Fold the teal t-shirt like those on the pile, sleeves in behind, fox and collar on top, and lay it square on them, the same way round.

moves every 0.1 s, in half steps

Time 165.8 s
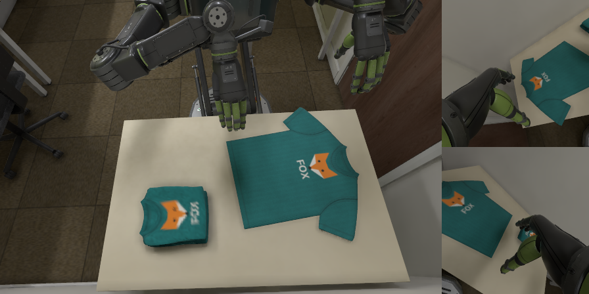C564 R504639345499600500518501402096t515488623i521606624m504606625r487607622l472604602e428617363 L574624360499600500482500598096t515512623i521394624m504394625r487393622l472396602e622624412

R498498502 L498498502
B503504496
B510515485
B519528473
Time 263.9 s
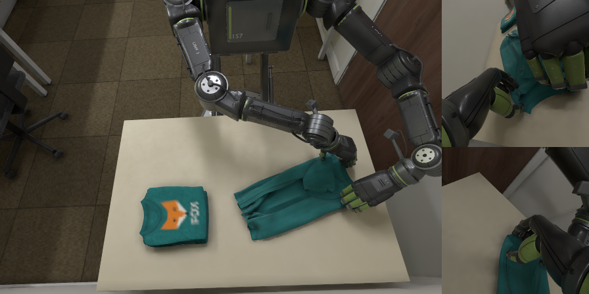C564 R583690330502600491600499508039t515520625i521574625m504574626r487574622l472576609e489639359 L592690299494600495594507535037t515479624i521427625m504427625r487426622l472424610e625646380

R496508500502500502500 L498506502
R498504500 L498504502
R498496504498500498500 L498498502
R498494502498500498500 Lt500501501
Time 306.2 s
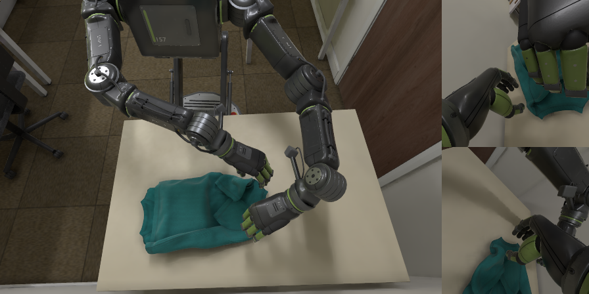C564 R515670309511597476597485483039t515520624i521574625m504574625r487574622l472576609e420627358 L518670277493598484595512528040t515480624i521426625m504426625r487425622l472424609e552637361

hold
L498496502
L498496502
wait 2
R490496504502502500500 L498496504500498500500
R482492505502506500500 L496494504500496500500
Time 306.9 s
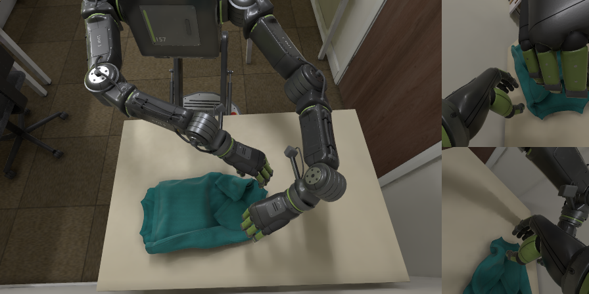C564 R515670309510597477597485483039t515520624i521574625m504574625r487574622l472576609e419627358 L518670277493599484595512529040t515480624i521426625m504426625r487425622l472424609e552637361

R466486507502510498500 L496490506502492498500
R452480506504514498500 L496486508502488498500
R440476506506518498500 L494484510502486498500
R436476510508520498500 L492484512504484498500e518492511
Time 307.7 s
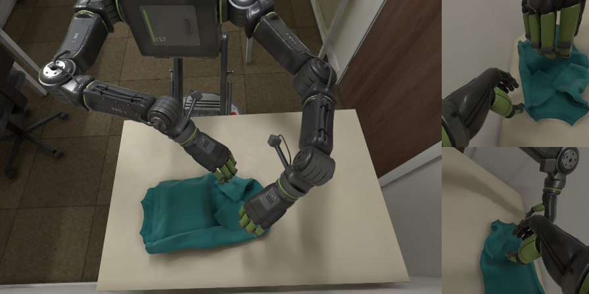C564 R491663312508598483588485456040t515520624i521574625m504574625r487575622l472576609e394620357 L515665280499599489587507549040t515480624i521426625m504426625r487425622l472424609e559635365

R432488506508520498500 L490488514504482498500
R432490504508522498500 L487490516504482498500
R436494504508524498500 L487490518502480500500
R434498502506528500500 L487492518502474502500
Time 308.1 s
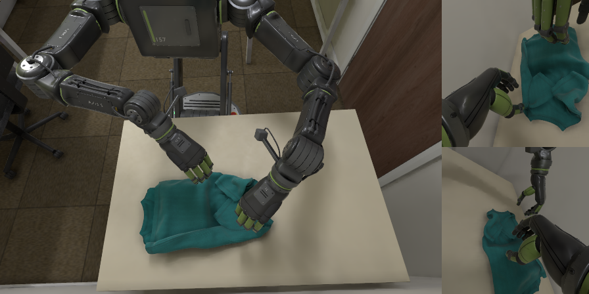C564 R476661312507599488579487440040t515520624i521574625m504574625r487575622l472576609e382617359 L513663283501600491579504562040t515480624i521426625m504426625r487425622l472424609e562635367

R434498502506528502500 L485494520504472502500
R434496502506528502500 L483492521504472500500
R434496502506528500500e459490517 L481492521502472500500
R434498502506528500500e463488517 L479492523502472502500
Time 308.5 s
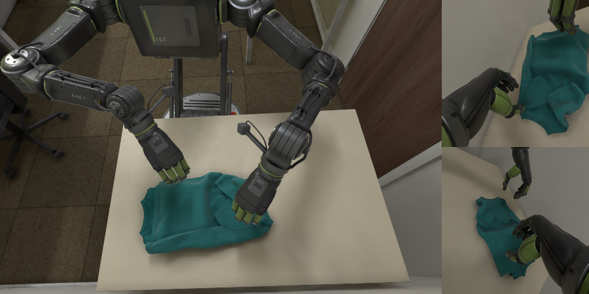C564 R461661312504600491564490424040t515520624i521574625m504574625r487575622l472576609e372616363 L510662288502600494563503577040t515480624i521426625m504426625r487425622l472424609e564634370

R434498502506530502500 L479494525502470502500
R434500500506530502500 L477496525502470502500
R434496498504528502500 L475494525504472502500
R434496500506528502500 L475494527504472502500
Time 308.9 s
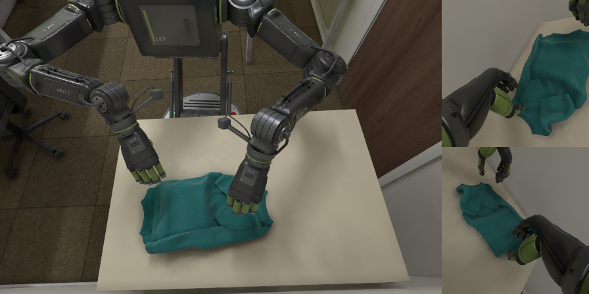C564 R447661312502600494546494411040t515520624i521574625m504574625r487575622l472576609e364615367 L505662293501600497545502589040t515480624i521426625m504426625r487425622l472424609e565634371

R434498498506528500500 L473494529502472502500
R436498498506528500500 L473496531502472502500
R442498498506526502500e479488515 L475496527504474500500
R450498498504522502500 L479496523504478500500
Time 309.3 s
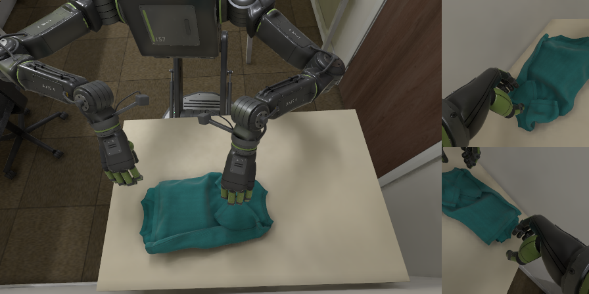C564 R433661311500600499526499403040t515520624i521574625m504574625r487575622l472576609e358613371 L500661299500600499525501597040t515480624i521426625m504426625r487425622l472424609e564634369

R464498499502516500500 L485496518502486500500
R478498499502510500500 L490498512500492500500
hold
L498498504
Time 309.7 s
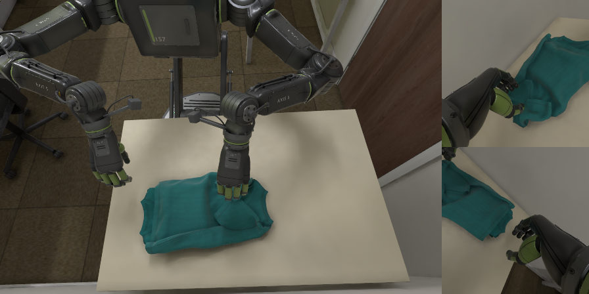C564 R427661311500600501517501402040t515520624i521574625m504574625r487575622l472576609e356613372 L497661302500600500517500599040t515480624i521426625m504426625r487425622l472424609e563634368

R500498502
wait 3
L502498502
R502498502 L502498500
hold
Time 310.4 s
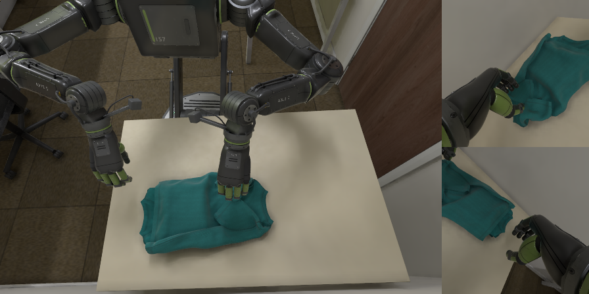C564 R428661311500600501518501402040t515520624i521574625m504574625r487575622l472576609e356613372 L498661302500600500517500598040t515480624i521426625m504426625r487425622l472424609e563634368

hold
hold
R502502504496500500500 L498500506500498500500
R506504506492498498500t500499500m500501500r500501500l500501500 L496504508500496500500t500501500m500499500r500499500l501499500
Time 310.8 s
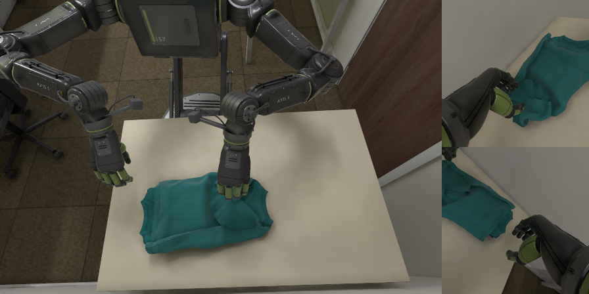C564 R428662311500600499518499402040t515520624i521574625m504574625r487575622l472576609e356613372 L498661302500600500516500599040t515480624i521426625m504426625r487425622l472424609e563634368

R512508510486494496500 L492510512500494500500
R516512515480492495500i500501500m500501500l500501500 L488514514500492500500i500499500r500499500l500498500e498500498
R519518517476492493500 L485518518500488500500l500499500
R521522517472490491500t500499500i500501500m500501500r500501500l500501500 L487518518500486500500t500501500i500498500m500499500r500499500l500499500
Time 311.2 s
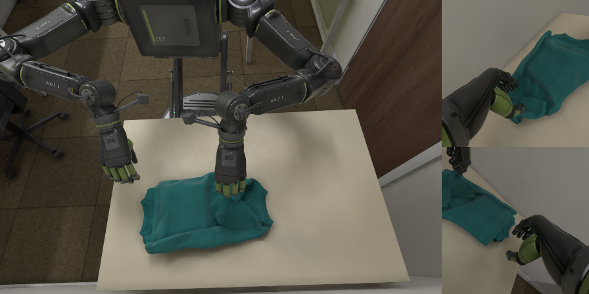C564 R432665313505598483523482404041t515519624i521575625m504575625r487575622l472577609e353617374 L495665305500600500509500600041t515481624i521425625m504425625r487424622l472422609e562635368

R521524517472488491500i500501500 L487522518500488500500i500499500
R522526515472490491500t500498500i500501500m500501500l500501500 L487524516500488500500t500502500i500499500m500498500r500498500l500499500
R522528513472490493500 L487524516500488500500r500499500
R520528513472488493500i500501500m500501500r500501500l500501500 L490524514500488500500i500499500r500499500l500498500
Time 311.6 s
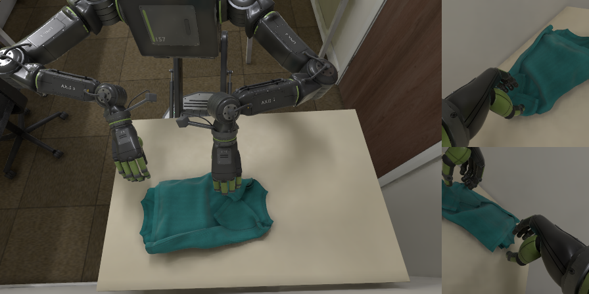C564 R438671315513592463529461413044t514517624i521576625m504576625r487576622l472578609e351627376 L492671308500600500499500600045t514483624i521424625m504423625r487423622l472421609e560637367

R518528511470488491500e494550514 L492524514500486500500l500499500
R516528509472490491500 L492524512500488500500
R516530507476490491500 L492524510500492500500
R514532504480490491500 L494526508500494500500
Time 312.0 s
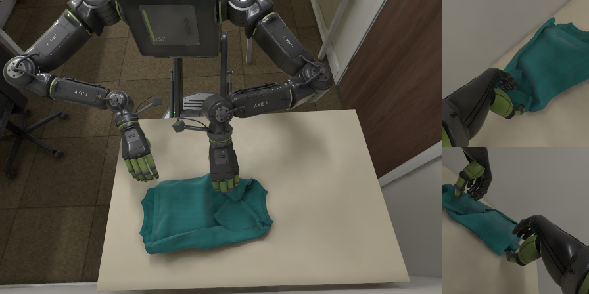C564 R442678316523582448533443424045t514517624i521577625m504577625r487577622l472579609e349639379 L491677310500600500491500600045t514483624i521423625m504423625r487423622l472420609e558641366

R512532500480492491500 L496524506500494500500
R512534498482492491500 L496524506500496500500
R512532498484492491500 L498524506500496500500
R508526498486492494500 L498520504
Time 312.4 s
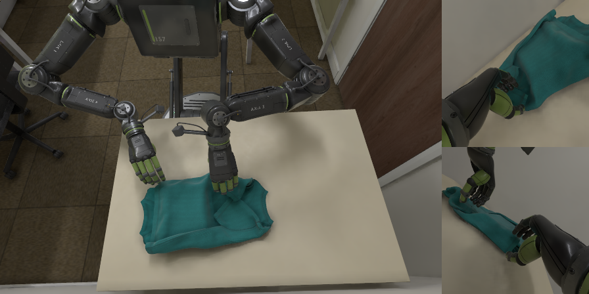C564 R444684316530575441533433433045t514517624i521577625m504577625r487577622l472579609e350650383 L490682311500600500488500599045t514483624i521423625m504423625r487423622l472420609e558644367

R506520500490494496500 L498514504500498500500
R504512500492498498500 L500508504
L500502502
hold
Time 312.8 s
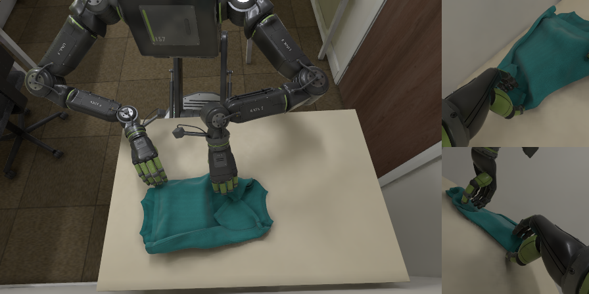C564 R445687315533571437534429438045t514517624i521577625m504577625r487577622l472579609e350655385 L490684311500600500487500599045t514483624i521423625m504423625r487423622l472420609e557645367

hold
R502500496 L502506502
R504500492500500498500e506496490 L502516502
R504500490 L502518500
R504498490 L502512500
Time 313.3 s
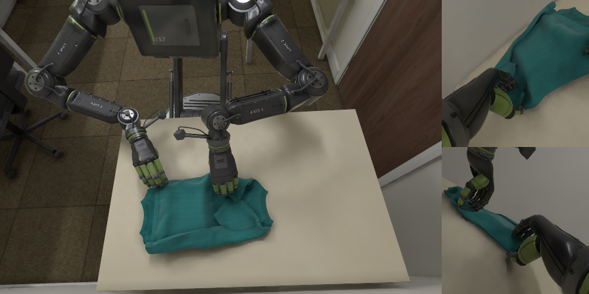C564 R446688314534570437533429438045t514517624i521577625m504577625r487577622l472579609e351654384 L490687311500600500487500599045t514483624i521423625m504423625r487423622l472420609e557646368

R504498488 L500506502
R502498488 L500504502
R504496488 L500504502
R504496488
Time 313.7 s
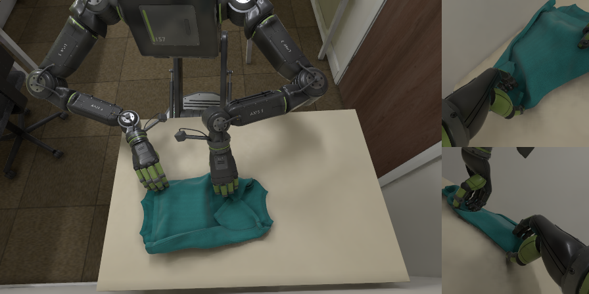C564 R447687311534570437533429438045t514517624i521577625m504577625r487577622l472579609e353654383 L490689311500600500487500599045t514483624i521423625m504423625r487423622l472420609e558647368

R502498490 L500500502
R502498494t501503500i500496500m500496500r500497500l500497500 Lt501497500i500504500m500504500r500504500l500504500
R500496500t501515497i500492499m500496499r500494500l500494500 Lt502483497i499508499r500505500l500506500
R498494504t503531492i500484497m500492498 Lt503467491i499516497m500508498r500505500
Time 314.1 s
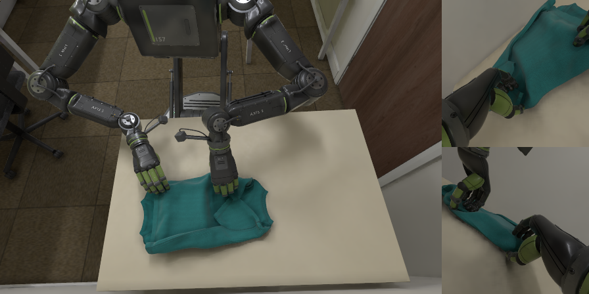C564 R448687309534570437533429438037t515521624i521573625m504574625r487574622l472576609e354654382 L490689311500600500487500599037t515478624i521427625m504426625r487426622l472424609e558647368

R496494506t505543482i499477493m500488496r500495500l500495500 Lt505456481i499523493m500512496r500505500l500505500
R496494508t504534484i499479493m500488497r500495500l500495500 Lt504467484i500520494m500513497r500506500l500506500
R496496510502500500500t502519490i499482494m500490498r500493500l500493500 L500498500t502482491i500514496m500511498r500507500l500507500
R498498510t502514493m500492499r500494500l501494500 Li500517494m500507499r500506500l500506500
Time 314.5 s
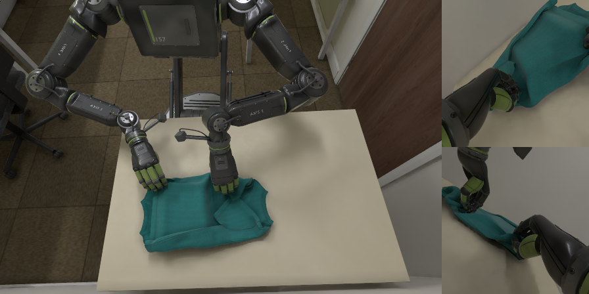C564 R447686310534570438533429438000t517552615i520563623m504563622r487567622l472569609e353654382 L490689311500600500487500599000t517447615i521438623m504440622r487433622l472431609e558647368

R498500510t502515492i500480493m500492498r500494500l501495500 Lt502485492i499519493m500506499r500506500l500506500
R496502510t503517491i500478492m501491498r500495500l500495500 Lt502484491i499521492m501505499r500506500l500505500
R496504510m501490497l500496500 Lt502483490i498522492m501505499r500505500l500505500
R496504510t503518490i500476491r501496499l500497500 Lt502483490m500505499r500504500l500504500
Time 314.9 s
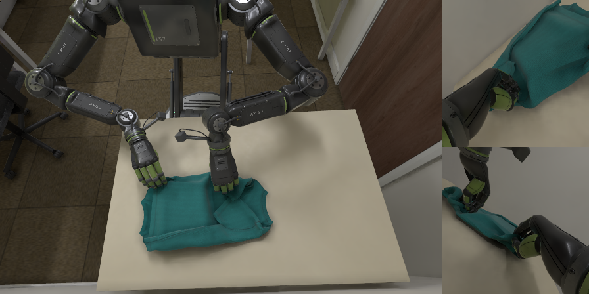C564 R446686312534571438533429438000t517552616i519563625m504561624r487563623l472562609e352654383 L490689311500600500487500599000t518447616i521438624m505444622r487440622l472438609e558647368

R496506508t503519489m500490497r501495499l500497500 Lt502482489i499523491m500506499r500503500
R498504506i501475490 Lt503481488i501524490m500506498r500503500l500503500
Rt503520488i500474490m500489496r500495499l500498500 Lt503480488i499525490m501506498
R500502502r500495499l500498500 Lm500505498r500503500l500503500
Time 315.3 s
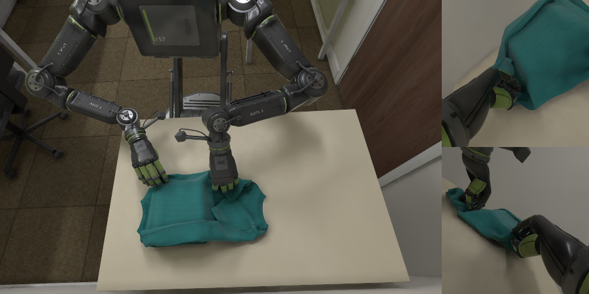C564 R446687313534570438533429438000t520552617i527561625m504560624r487560622l472559609e351654384 L490689311500600500487500599000t518444616i526441625m504446622r487444622l472442609e558647368

Rt501521487m501488495 Lt502481488m501506498
Rr500495500l500498500 Li495524490m501507498r500502500l501502500
Rt505519489i492483492m501487495r501493497l500498500 Lt503480487i495524489
Li496525489r500502500l500502500
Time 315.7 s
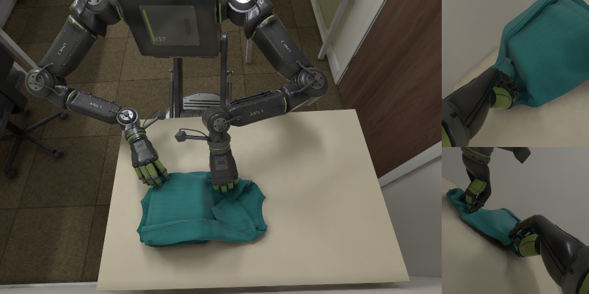C564 R446687313534570437533429438000t515556615i528554624m504561625r487558622l472557609e351654384 L490689311500600500487500599000t517444616i522440626m504447623r487446622l473444609e557647368

Rt505519488m501485494r501493497l500498500 Lt504479486i497527488m501508497
Rt505519488i491485493r500497499 Ll500502500
Ri491484493l500498500 Lr500501500
Rt505519487m501484493r500499500 Lt503478485m500509496r500501500
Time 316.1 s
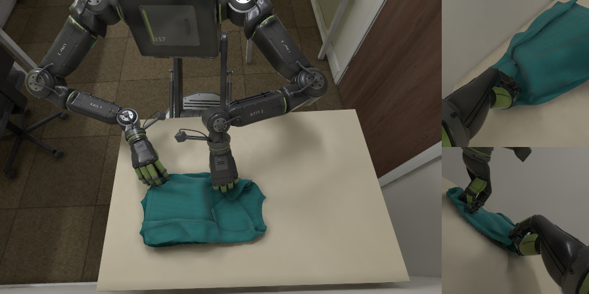C564 R446687313534571438533429437000t514557616i527553624m503561626r488552619l472555609e351655384 L490689311500600500487500599000t517444617i523440626m505447623r487448622l472446609e557647368

Rt506520487i493481491
Ri496479490l501499500 Li496528487l500501500
R500496500i497478489m503483492r500499500 Lt504478485m501509496r500501500
Rm503482492l500499500
Rt509520486r500498500
R500498502
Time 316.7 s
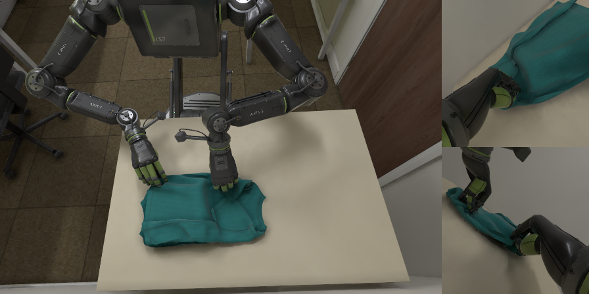C564 R446687313534571438533429437000t511557616i522555625m502562627r488550620l472553609e351655384 L490689311500600500487500599000t516443617i522440627m503448624r487450622l472447609e558647368

Lr500501500
Rr500498499
hold
R498496504 L500496502
R498494506504500502500 L500494502
R496490508506500504500 L498488500498500498500
R496488510508500504500 L498484500
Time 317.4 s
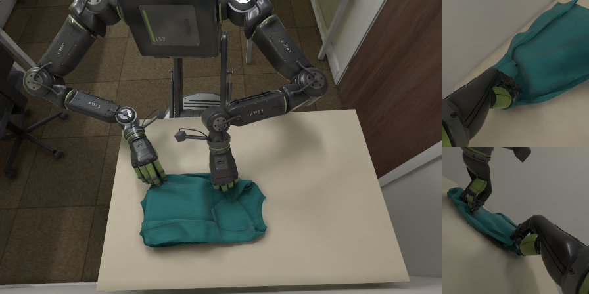C564 R445686314533573440534431436000t511557616i522555625m502562627r488549619l472553609e351653384 L490688311500600500487500599000t516443617i522440627m503448624r487450622l472447609e557647368

R496488512510500506500 L498484500
R494486514510500506500 L498484500
R494486514510500506500 L498484500
R494488512510500506500e494468492 L500482500
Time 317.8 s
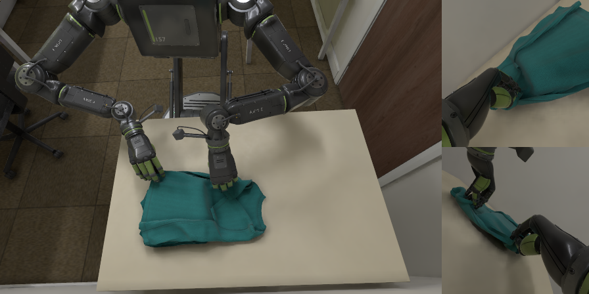C564 R444684316529578445537438431000t511557616i522555625m502562627r488549619l472553609e349647382 L490685310500600500487500599000t516443617i522440627m503448624r487450622l472447609e557646367

R496490510508500504500e496470492 L500484500
R498490510506498502500 L500488500
R498494506504498502500
R498496502502500502500
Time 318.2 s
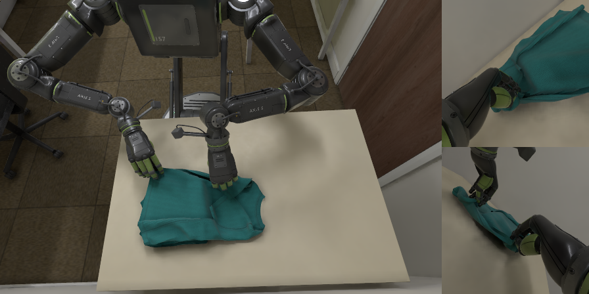C564 R443683318528581449539442429000t511557616i522555625m502562627r488549619l472553609e348642381 L490683310500600500487500599000t516443617i522440627m503448624r487450622l472447609e557645366

R500498502
hold
hold
hold
R500494500502500500500 L500496500
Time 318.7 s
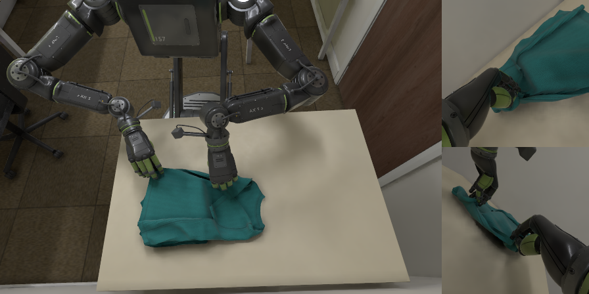C564 R443683318527582450539443428000t511557616i522555625m502562627r488549619l472553609e348642381 L490683310500600500487500599000t516443617i522440627m503448624r487450622l472447609e557645366

R500490498504500502500 L500494500
R500486494506500504500 L500492498
R500480490508500504500 L498490496
R502478486512502506500 L498488494
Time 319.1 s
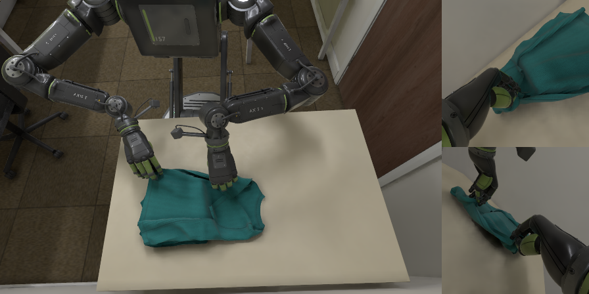C564 R443680316525585454541448425000t511557616i522555625m502562627r488549619l472553609e349638379 L490682309500600500487500599000t516443617i522440627m503448624r487450622l472447609e556644366

R503476484514502506500 L500488492
R503478482514500506500 L500488490
R503480480514500508500 L500490488502500500500
R501482478516500509500 L498490486e494488492
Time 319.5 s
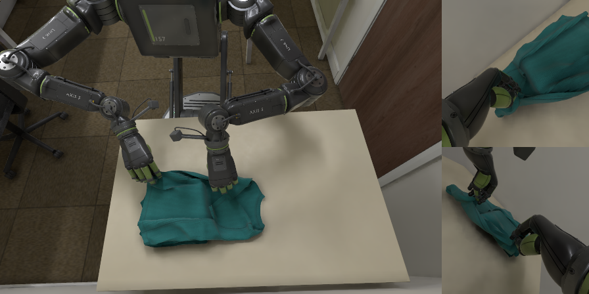C564 R444676312520591464543459420000t511557616i522555625m502562627r488548619l472553609e352628375 L490680306500600501487499599000t516443617i522440627m503448624r487450622l472447609e555643365

R503484476518500509500 L499490484504500502500
R503484472520500511500 L501492484506500502500
R505486470520500511500e539442475 L501492482506500500500
R505488470518500511500 L501494480504500500500
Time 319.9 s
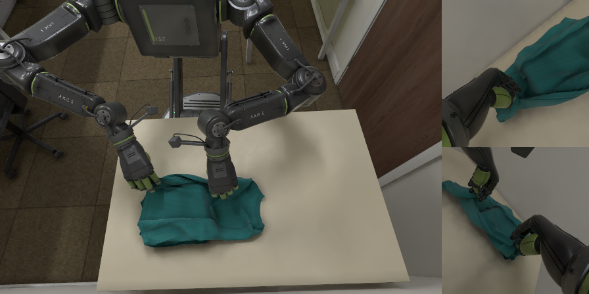C564 R445674306513597478546474415000t511557616i522555625m502562627r488548619l472553609e359616370 L490678302500600505487495599000t516443617i522440627m503448624r487450622l472447609e553641363

R503492470518500511500 L501496480504500500500
R503496472520500511500 L499498480506500500500
R503498472520500511500 L499498480506500502500
R503504472518502511500 L499502480506500502500
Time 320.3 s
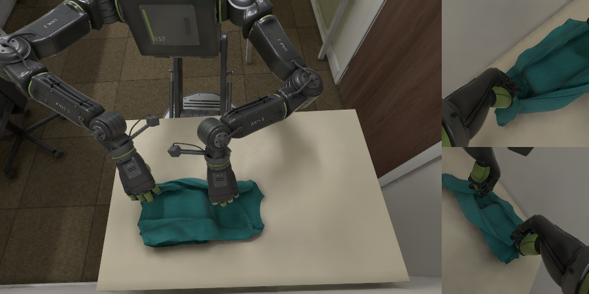C564 R445674299504600492547491412000t511557616i522555625m502562627r488548619l472553609e368609366 L490679297499600510487490599000t516443617i522440627m503448624r487450622l472447609e551640361

R505508474518502509500 L499504480506500500500
R503510476520500509500 L499504480504500500500l500501500
R503510476520500511500 L501506482504500500500
R503512480518500511500 L501508484504500500500i497529486
